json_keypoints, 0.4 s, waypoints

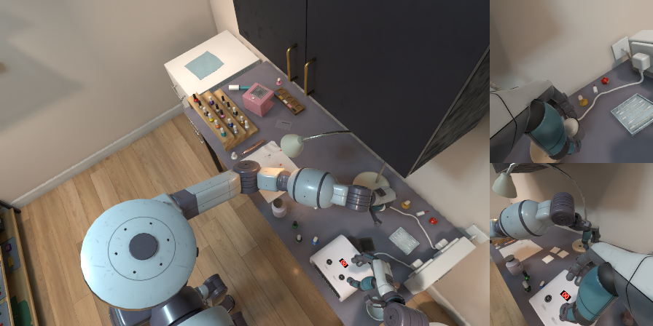R 604 -257 200, -30 50 -82, 88 47 -4, 46, tips 21 25 153, 34 91 155, 9 92 155. L 885 -120 97, 8 -3 -100, -100 2 -8, 33, tips 21 -31 153, 33 -85 154, 9 -85 155. Base. Camera 316 -329 1339, 17 50 -85, 83 -54 -16
{"right": {"points": [639.8, -316.9, 298.2, 574.7, -272.7, 201.7, 633.3, -241.9, 199.0], "thumb": [21.2, 24.7, 153.4], "index": [33.7, 91.0, 154.7], "middle": [8.7, 91.7, 154.9]}, "left": {"points": [876.0, -116.5, 216.9, 858.5, -120.0, 95.3, 911.8, -120.9, 99.4], "thumb": [20.7, -31.3, 153.4], "index": [33.3, -85.1, 154.2], "middle": [9.0, -85.3, 154.5]}, "base": [0.0, 0.0, 0.000]}

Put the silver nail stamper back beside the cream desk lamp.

{"right": {"points": [639.6, -317.0, 297.6, 574.5, -272.3, 201.4, 633.3, -241.5, 198.8], "thumb": [21.3, 25.0, 153.4], "index": [33.6, 90.0, 154.7], "middle": [8.6, 90.3, 154.4]}, "left": {"points": [917.3, -143.8, 177.3, 898.1, -143.9, 57.3, 937.1, -143.9, 57.4], "thumb": [22.4, -41.8, 151.5], "index": [32.5, -79.4, 152.8], "middle": [8.9, -81.2, 153.4]}, "base": [0.0, -0.4, 0.000]}
